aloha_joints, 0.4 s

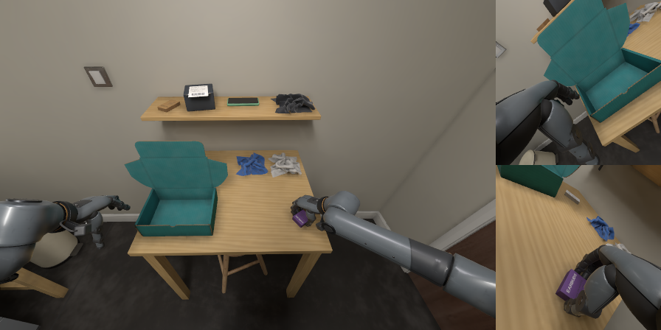R joints 22 60 -52 103 47 -34 13, 552 -215 799, 3 1 -100, 81 59 3, 45, tips 17 12 124, 26 74 125, 6 74 125, -15 74 121. L joints 22 128 -66 137 14 -14 97, 418 390 976, 0 0 -100, -100 0 0, 96, tips 16 13 122, 29 -106 123, 6 -107 125, -18 -107 121. Torso joints 700. Base. Head 0 42. Camera 134 0 1461, 74 0 -67, 0 -100 0
[0.379, 2.242, -1.160, 2.397, 0.240, -0.245, 1.685, 1.00, 0.016, 0.013, 0.122, 0.029, -0.106, 0.123, 0.006, -0.107, 0.125, -0.018, -0.107, 0.121, 0.385, 1.045, -0.904, 1.803, 0.821, -0.595, 0.226, 0.47, 0.017, 0.012, 0.124, 0.026, 0.074, 0.125, 0.006, 0.074, 0.125, -0.015, 0.074, 0.121, 0.700, 0.000, 0.000, 0.000, 0.000, 0.734]

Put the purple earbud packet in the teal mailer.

[0.378, 2.242, -1.160, 2.397, 0.241, -0.245, 1.684, 1.00, 0.016, 0.013, 0.122, 0.029, -0.106, 0.123, 0.006, -0.106, 0.125, -0.018, -0.106, 0.121, 0.397, 1.090, -0.878, 1.872, 0.847, -0.640, 0.247, 0.32, 0.018, 0.024, 0.123, 0.025, 0.067, 0.124, 0.006, 0.071, 0.124, -0.015, 0.072, 0.120, 0.700, 0.000, 0.000, 0.000, -0.002, 0.733]
